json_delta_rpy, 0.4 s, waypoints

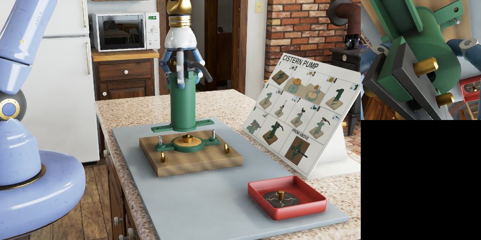R 524 132 1140, 1 -4 -100, 63 -78 4, 64, tips 0 -39 146, 36 20 147, -34 20 147. Base. Camera 193 -940 1377, 28 91 -30, 96 -29 -2

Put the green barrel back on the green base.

{"arm": {"position": {"x": 2.1, "y": -25.1, "z": 7.5}, "rotation": {"roll": -0.5, "pitch": -0.1, "yaw": -4.3}, "grip": 0.34, "thumb": {"thumb_x": 0.0, "thumb_y": 33.2, "thumb_z": -13.3}, "index": {"index_x": -43.1, "index_y": -23.4, "index_z": -23.9}, "middle": {"middle_x": 41.1, "middle_y": -23.5, "middle_z": -24.0}}, "base": {"forward": 0.1, "left": 0.0, "turn_left": 0.0}}
